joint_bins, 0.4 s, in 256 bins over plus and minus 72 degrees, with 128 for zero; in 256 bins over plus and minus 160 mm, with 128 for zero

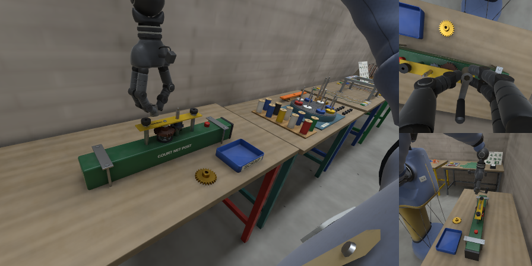R joints 132 25 -116 115 -69 36 76, 636 -64 240, -9 -1 -100, -18 98 0, 11, tips 0 -18 176, 15 15 177, -15 17 178. Torso joints 562. Camera 152 163 472, 65 -56 -51, -60 -80 11

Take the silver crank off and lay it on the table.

122 116 136 126 132 131 142 1 128 128 128 128 128 128 128 128 128 128
